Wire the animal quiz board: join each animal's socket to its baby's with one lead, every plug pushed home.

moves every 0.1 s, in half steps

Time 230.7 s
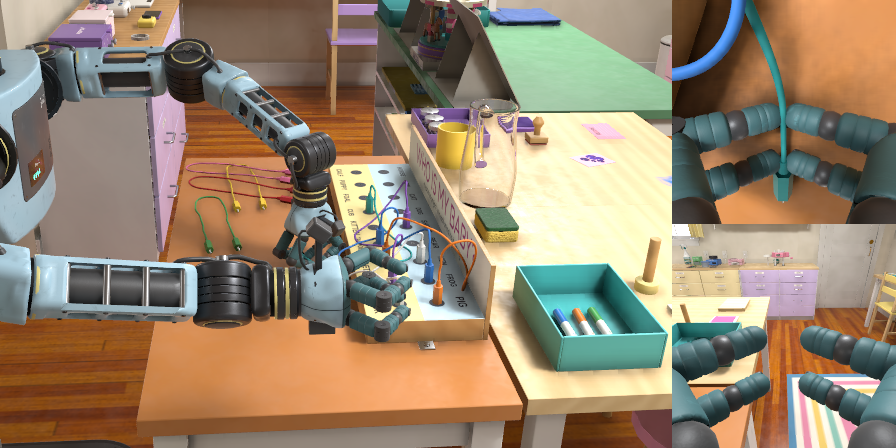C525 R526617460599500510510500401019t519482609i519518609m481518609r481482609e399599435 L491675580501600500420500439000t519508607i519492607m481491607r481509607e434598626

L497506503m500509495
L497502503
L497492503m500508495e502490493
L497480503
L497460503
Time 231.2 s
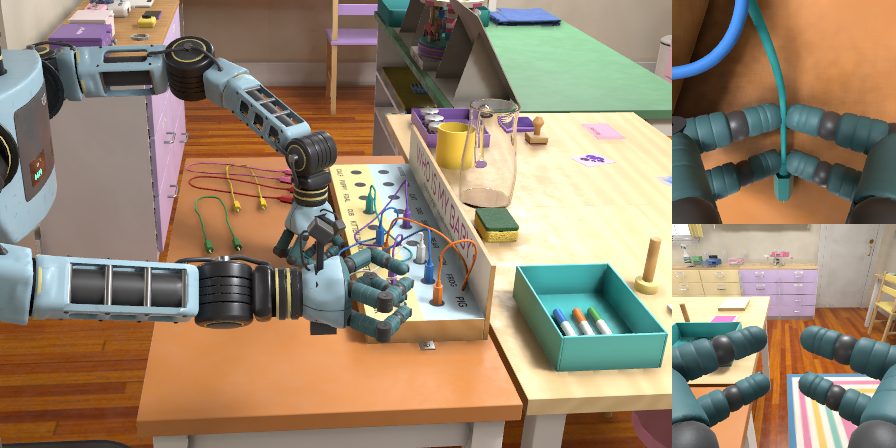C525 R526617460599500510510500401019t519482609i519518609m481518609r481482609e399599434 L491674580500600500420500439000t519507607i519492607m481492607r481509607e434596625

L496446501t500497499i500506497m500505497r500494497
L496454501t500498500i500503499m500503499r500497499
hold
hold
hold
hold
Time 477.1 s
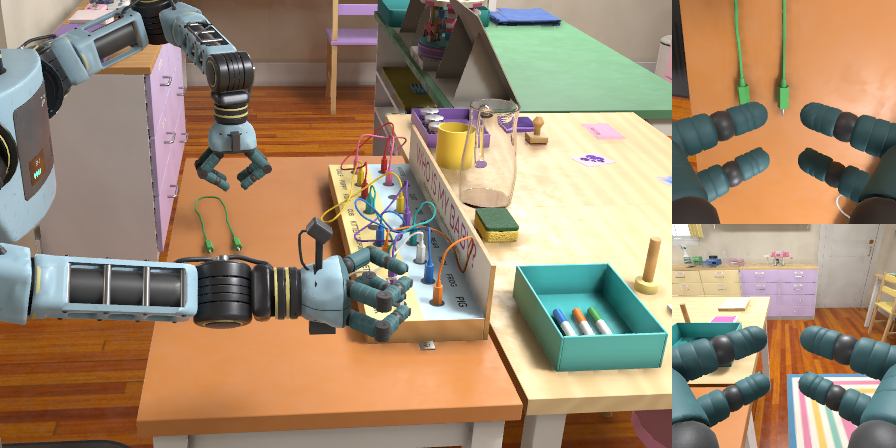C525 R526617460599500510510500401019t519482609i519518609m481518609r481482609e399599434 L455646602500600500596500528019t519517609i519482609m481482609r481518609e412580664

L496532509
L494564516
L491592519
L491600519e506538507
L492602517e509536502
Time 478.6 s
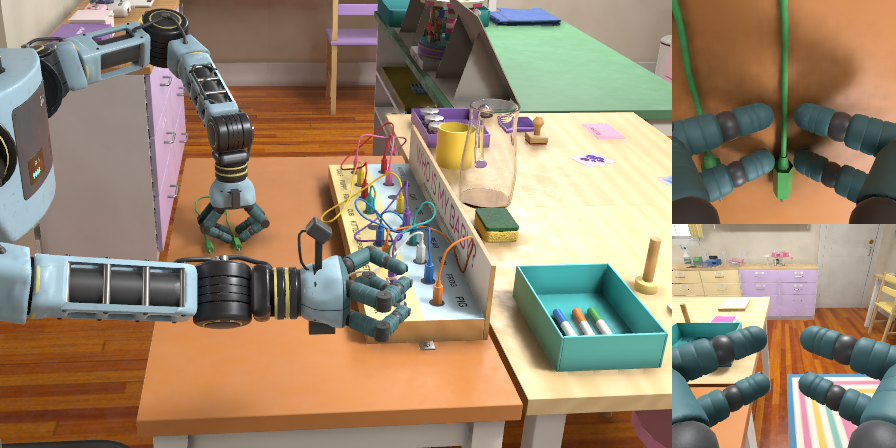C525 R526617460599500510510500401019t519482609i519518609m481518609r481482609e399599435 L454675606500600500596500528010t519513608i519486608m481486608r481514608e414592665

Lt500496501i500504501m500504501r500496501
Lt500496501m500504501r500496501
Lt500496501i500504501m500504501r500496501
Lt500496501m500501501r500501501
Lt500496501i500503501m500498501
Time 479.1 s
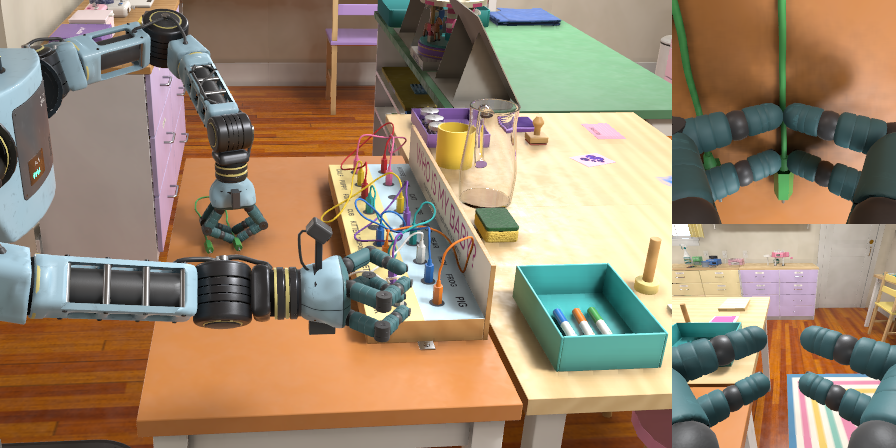C525 R526617460599500510510500401019t519482609i519518609m481518609r481482609e399599435 L454675606500600500596500528000t519507608i519492608m481491608r481510608e414592665

Lt500496501i500504501
Lt500496501
Lt500501501i500500501m500500501r500500501
Lt500498499i500503498m500504498r500496498
Lt500496497i500507495m500508496r500492496
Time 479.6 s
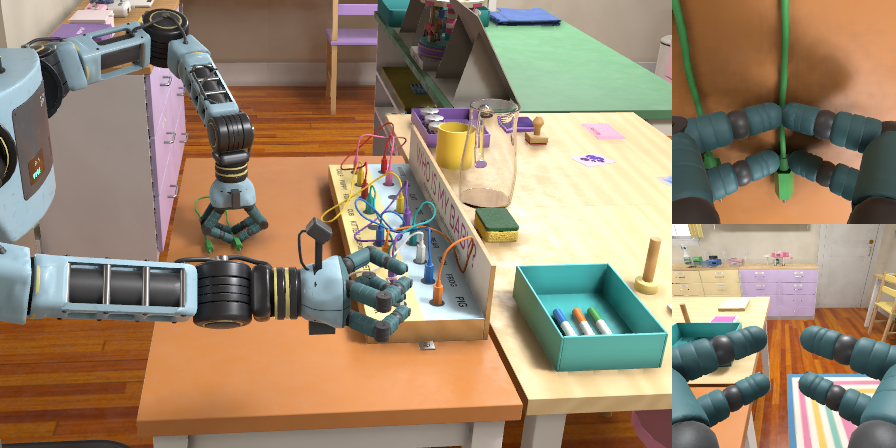C525 R526617460599500510510500401019t519482609i519518609m481518609r481482609e399599435 L454675606500600500596500528000t519505608i519492608m481490608r481510608e414592665

Lt500495496i500509494m500509494r500491494
Lr500492495
Lm500508495
L498504501
L498498501
L498488501
L499472502
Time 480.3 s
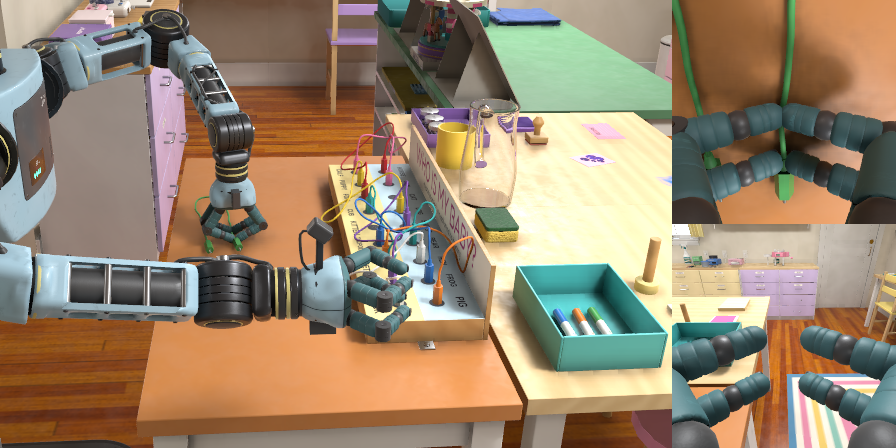C525 R526617460599500510510500401019t519482609i519518609m481518609r481482609e399599435 L454675606500600500596500528000t519505608i519493608m481492607r481509607e414592665

L498450501t500496498i500507496m500506497r500494497
L496448501t500497499i500504498m500503499r500497499
L496464501t500498499i500503498m500502499r500498499
Lt500497499i500504498m500504498r500497498
Lm500503498
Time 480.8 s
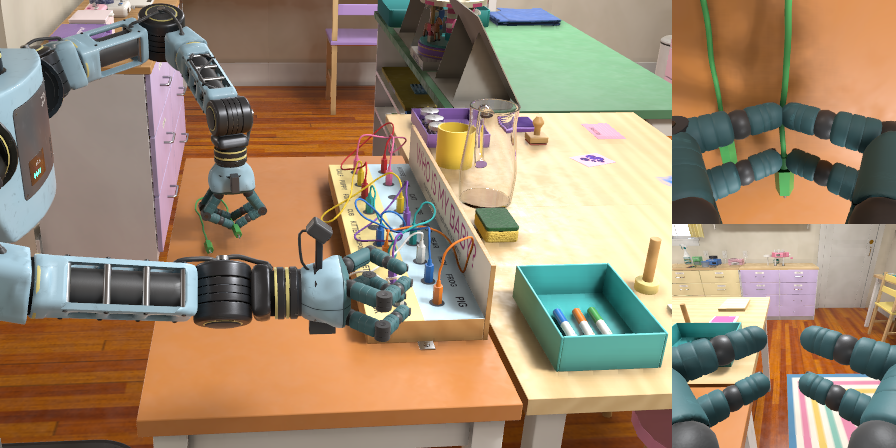C525 R526617460599500510510500401019t519482609i519518609m481518609r481482609e399599434 L454667606500600500596500528000t519505609i519492608m481491608r481509608e413589666

hold
Lm500504498
L498498501
hold
hold
L501458502503508497500t500497498i500505497r500496498e495474497
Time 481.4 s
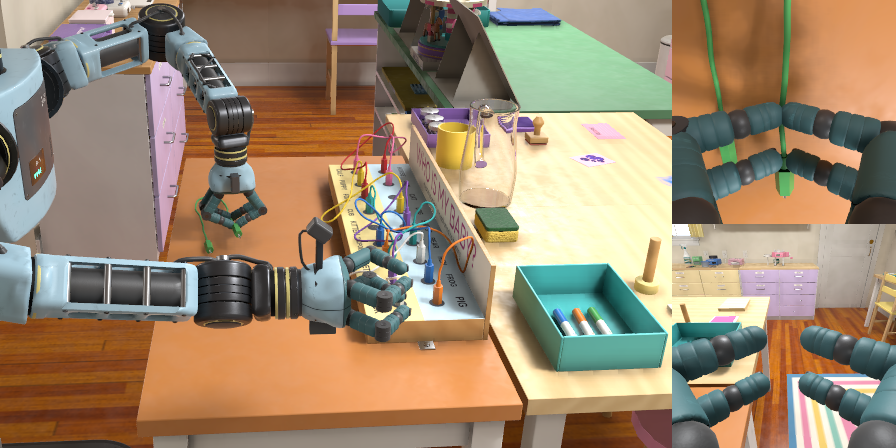C525 R526617460599500510510500401019t519482609i519518609m481518609r481482609e399599434 L454667606500600500596500528000t519505609i519492609m481491609r481509608e413589666

L501418502508516492500
L504400501513526488500m500504497
L506412500517530485500t500496497i500506496m500505496r500495496
L513428501518534483500i500507496m500506496r500494496
L519438501518536481500t500495496i500508494m500507495r500493495
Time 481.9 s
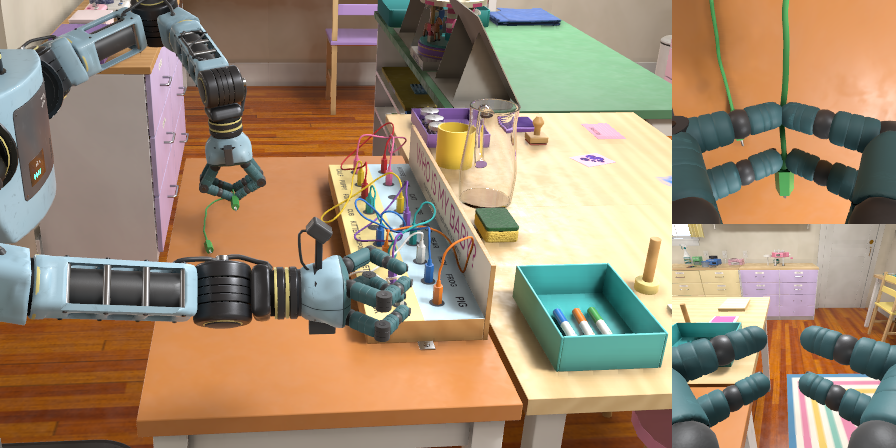C525 R526617460599500510510500401019t519482609i519518609m481518609r481482609e399600434 L455653606507600507599492514000t519505609i519492609m481491608r481509608e411581665

L525444502518536481500t500494495i500509493m500508494r500492494
L529448501518536481500t500496497i500506496m500505497r500495497
L535450501520536480500t500497498i500505497m500504498r500497498
L540452502519536478500i500504497m500503498
L546456502517536477500e499476488
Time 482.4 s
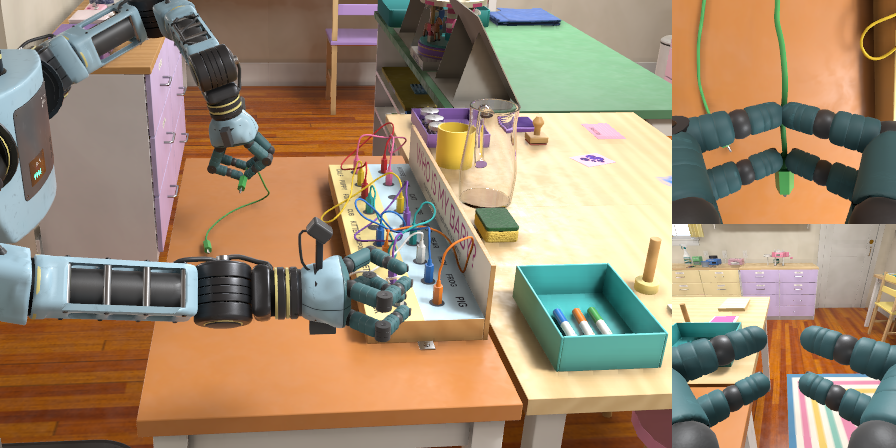C525 R526617460599500510510500401019t519482609i519518609m481518609r481482609e399599434 L462640606525595516596477484000t519505609i519492609m481491609r481509608e411576663

L550458503517536477500i500505497m500504497r500496497
L555462504517536477500
L559464503516536475500
L561466502516534475500t500496497i500506496m500505496r500495496
L561470502516534473500t500495497i500507495m500506496r500494496
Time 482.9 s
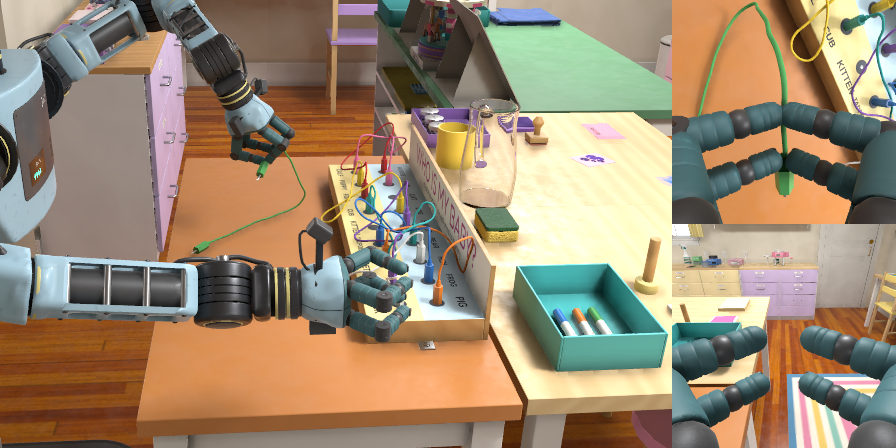C525 R526617460599500510510500401019t519482609i519518609m481518609r481482609e399599434 L473633606542589518586467460000t519505609i519492609m481491609r481509608e411573661

L561472502518534473500t500495496i500508494m500507495r500493495
L561476502518532473500t500494496i500509494m500508495r500492495
L560480501518532473500
L562484500517532471500t500496497i500506496m500505497r500496497
L562488498517532471500t500497498i500505497m500502498r500498498
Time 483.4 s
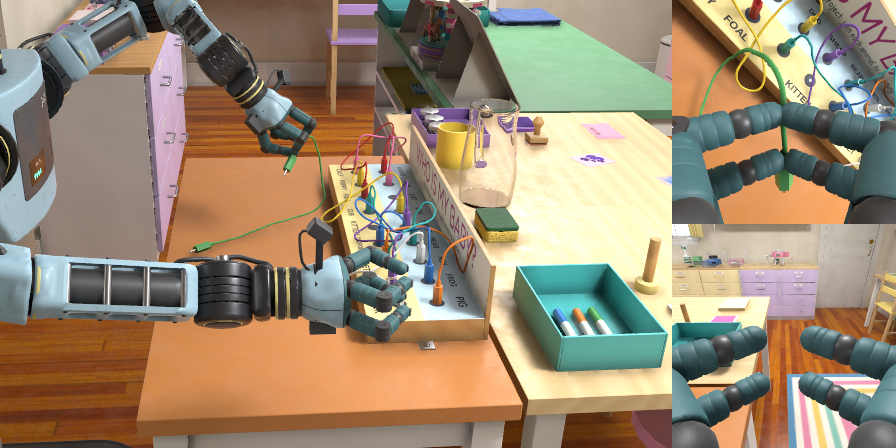C525 R526617460599500510510500401019t519482609i519518609m481518609r481482609e399599434 L488627606563576515565459436000t519505609i519492609m481493608r481507608e411573661

L562492498517530469500m500503498r500497498e507506496
L561496496517530469500t500496497i500506496
L563498496518528468500i500507495m500504497r500496497
L563502496518528468500t500495497m500505497r500495497
L564502493518526468500t500495496i500508494m500506496r500495496
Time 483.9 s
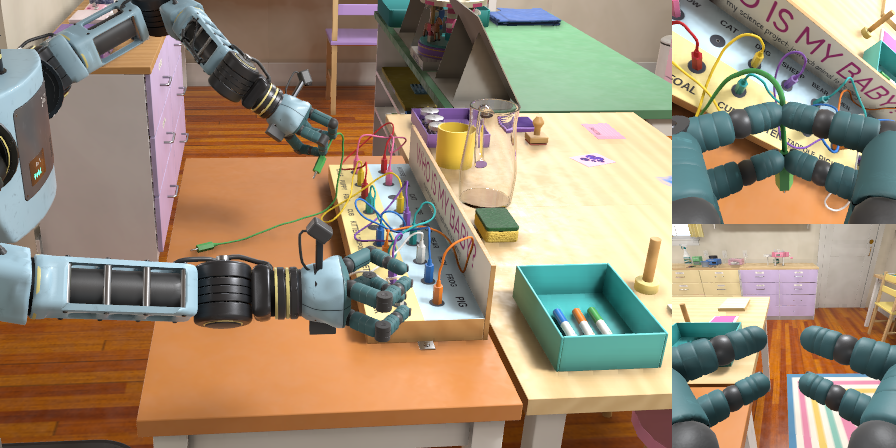C525 R526617460599500510510500401019t519482609i519518609m481518609r481482609e399599434 L502626605580559509541457419000t519505609i519492609m481493608r481508608e413575660

L564504491520526468500t500494496r500494496
L563502489522524465500t500494495i500509493m500507495r500493495
L563504489522522465500i500510493
L563502487522522465500t500493495i500510492m500508494r500492494
L559504488524520467500i500511492
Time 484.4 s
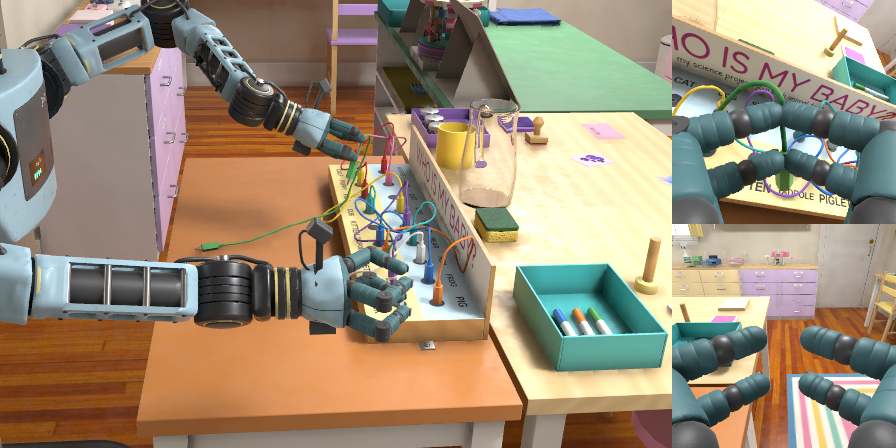C525 R526617460599500510510500401019t519482609i519518609m481518609r481482609e399599434 L516626602592538502517464408000t519505609i519492609m481493608r481508608e418580657

L553504488526518466500
L545504490526516466500t500493494r500491493
L539504490526516466500
L530506494529514468500
L520510497531514469500
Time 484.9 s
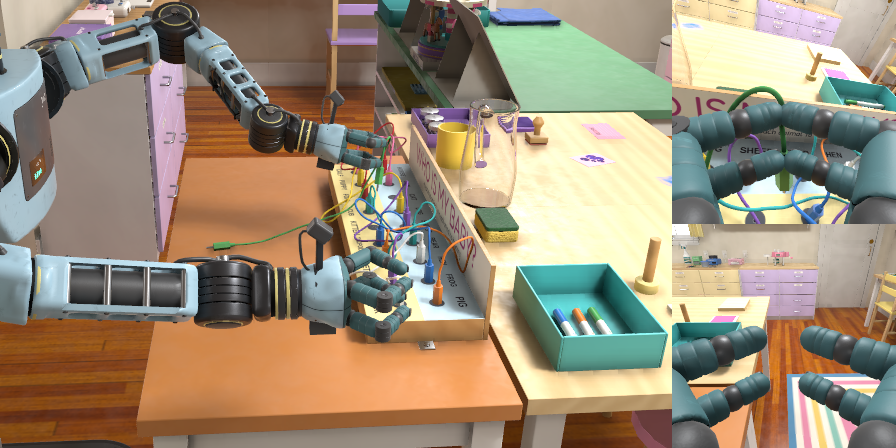C525 R526617460599500510510500401019t519482609i519518609m481518609r481482609e399599434 L526626600599516496499480402000t519505609i519493609m481493608r481508608e423587653

L510516499532512471500
L504522501530512473500t500495496i500508494m500506496r500494496
L500532500522508480500t500496497i500505496m500503498r500497498
L498540501
L496530501
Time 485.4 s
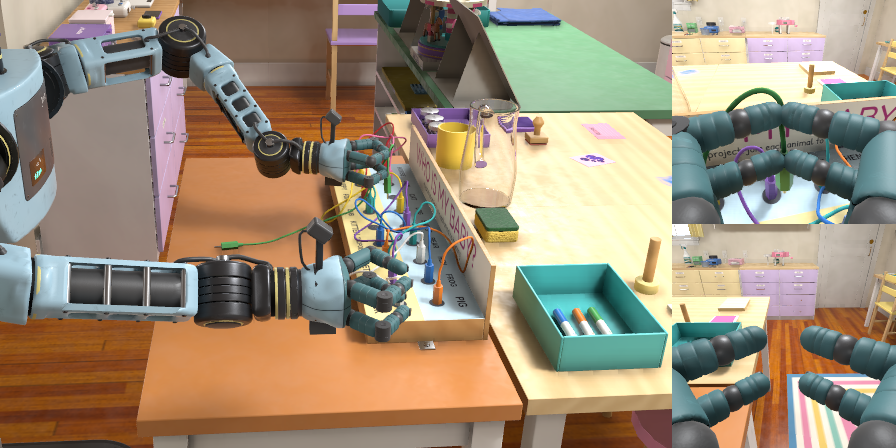C525 R526617460599500510510500401019t519482609i519518609m481518609r481482609e399599434 L528631599600501491491499400000t519505609i519492609m481493608r481508608e425593651

hold
hold
hold
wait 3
L499500504
hold
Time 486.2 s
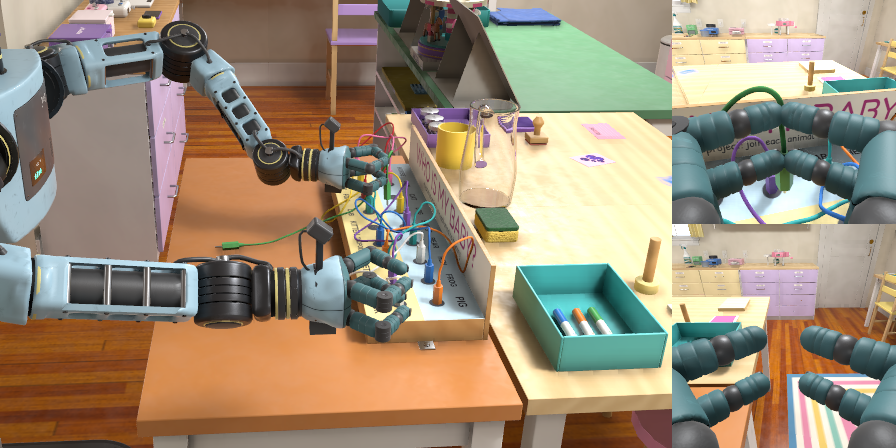C525 R526617460599500510510500401019t519482609i519518609m481518609r481482609e399599434 L528633599600500490490500400000t519505609i519492609m481493608r481508608e425595651

hold
hold
hold
L496510501
L494522500
L492534500
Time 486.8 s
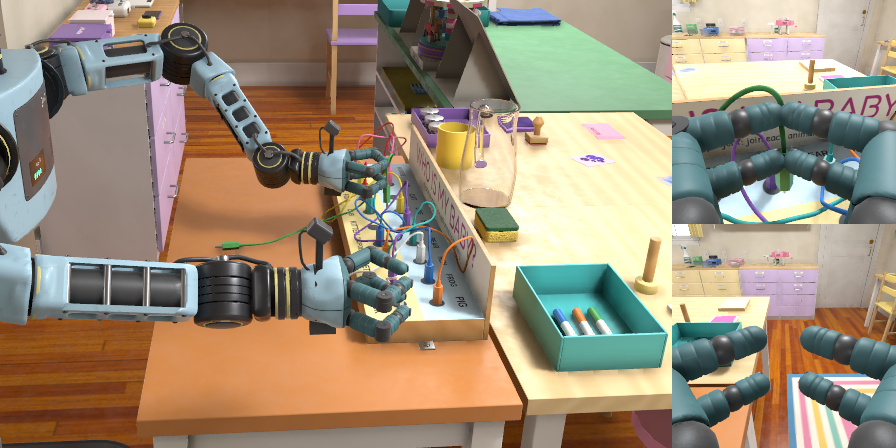C525 R526617460599500510510500401019t519482609i519518609m481518609r481482609e399599434 L528636599600500490490500400000t519505609i519492609m481493608r481508608e425596651

L492540500
L494540502e505532497
L494538502e501536498
L491530505e499530502
L487520507
